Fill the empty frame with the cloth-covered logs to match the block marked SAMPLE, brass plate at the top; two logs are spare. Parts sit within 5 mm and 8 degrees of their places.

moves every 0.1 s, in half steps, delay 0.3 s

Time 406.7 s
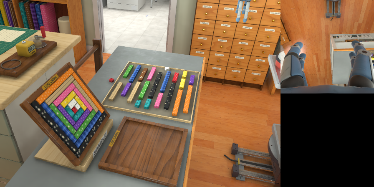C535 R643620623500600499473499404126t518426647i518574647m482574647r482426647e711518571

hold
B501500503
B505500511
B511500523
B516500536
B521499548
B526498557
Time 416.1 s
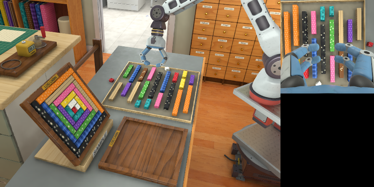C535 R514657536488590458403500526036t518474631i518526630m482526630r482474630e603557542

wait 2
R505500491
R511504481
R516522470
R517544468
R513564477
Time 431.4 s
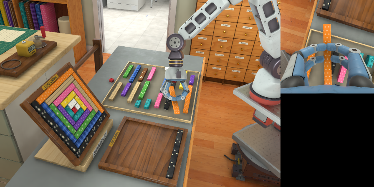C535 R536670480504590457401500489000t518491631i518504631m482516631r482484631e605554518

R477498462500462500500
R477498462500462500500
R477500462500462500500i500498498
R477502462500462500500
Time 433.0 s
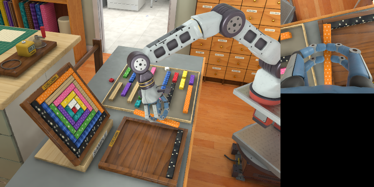C535 R520670452540590482459500409000t518491630i518504630m482516631r482484631e579585496

R497506496
hold
R500502500
hold
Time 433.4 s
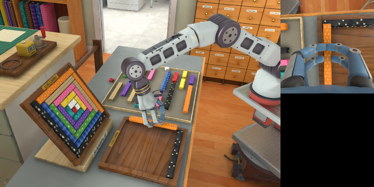C535 R517673449542590488472500404000t518491630i518504630m482516631r482484631e576593492

R500500500
hold
hold
hold
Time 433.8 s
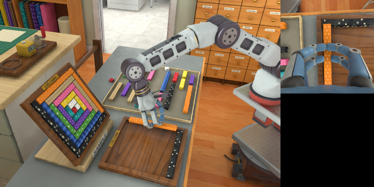C535 R517673449542590488472500404000t518491630i518504630m482516631r482484631e576593492

R502506501
R504514502501500503500
R503520504
R501518503
R503518504
R505514503
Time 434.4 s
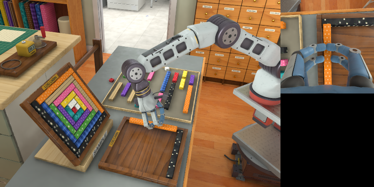C535 R517675449541590488472500404000t518491630i518504630m482516631r482484631e576593492

R505510503
R505504503
R505502503
hold
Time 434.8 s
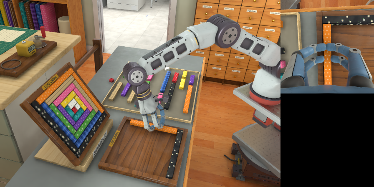C535 R518678450541591488472500404000t518491630i518504630m482516631r482484631e576593492

hold
Rr500504498
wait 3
Rt500500499i500500499m500497498r500503498
Rt500492500i500509500m500502499r500498499
Rt500485501i500519501m500508500r500492500
R501496498t500483502i500521501m500510500r500489500
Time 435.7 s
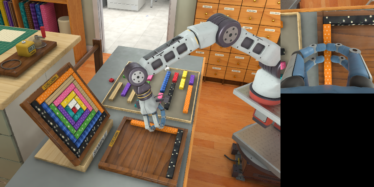C535 R519679450541591488472500404000t518491630i518504630m482516631r482484631e576592492

R502486501
R502474505500502500500t500495501
R504466525500512500500t500499500
R509464546500524500500t500501499
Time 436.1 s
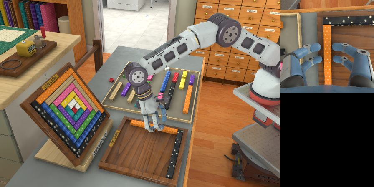C535 R519678450541591488472500404031t518475631i518522631m482524631r482476631e576592492

R512468566498534499500
R514480574498538499500i500499500
R514488578500540500500
R517492578500540500500
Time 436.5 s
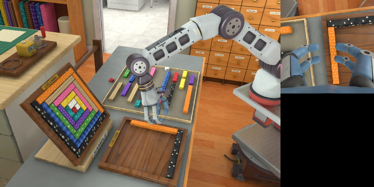C535 R520672456539591484462500408038t518473631i518527631m482526630r482473630e579585496

R516496579501540498500
R514498578501540498500
R514500578500540500500
R514500578500540500500
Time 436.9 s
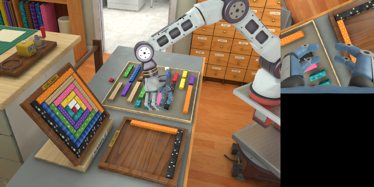C535 R523669471533590473437500422036t518473631i518526631m482526630r482473630e585574508

R513500580500540500500
R513500580500540500500
R513498580500540500500
R513500580500540500500
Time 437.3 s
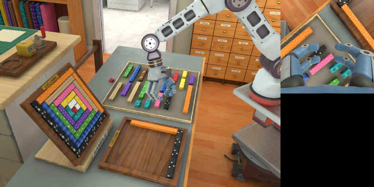C535 R525669489523590463416500446036t518473631i518526631m482526630r482473630e592565520

R513500580500540500500
R513500580500540500500
R512500582500540500500
R512502582500540500500
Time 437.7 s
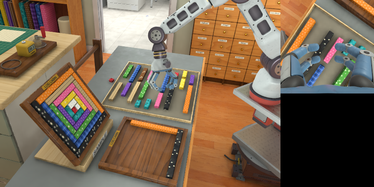C535 R527669504514590458405500469036t518473631i518526631m482526630r482473630e596560527

R512504582500540500500
R513506580501540498500
R511510575501536498500
R510514565502532501500
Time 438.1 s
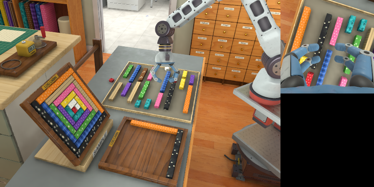C535 R529670522500590456400500500036t518473631i518526631m482526630r482473630e604556537

R505516544502522501500
R504514525500512500500
R501512510500506500500
R502506505
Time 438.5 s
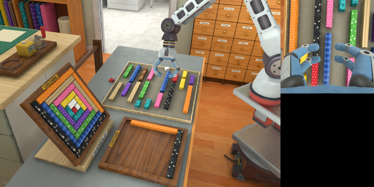C535 R530672535491590457402500521036t518473631i518526631m482526630r482473630e606555542

R499502502
hold
hold
hold
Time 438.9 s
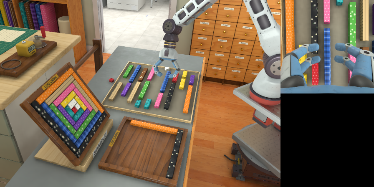C535 R530674537489590457403500525036t518473631i518526631m482526630r482473630e606555544

hold
R502516501t500503500i500496500m500497500r500503500
R502530501t500505500i500495500m500495500r500505500
R502536501501502498500i500495500
R502528501t500503500i500495500m500495500r500505500
R500518500t500502500i500495500m500495500r500505500
R500508500t500502500i500495500m500495500r500505500
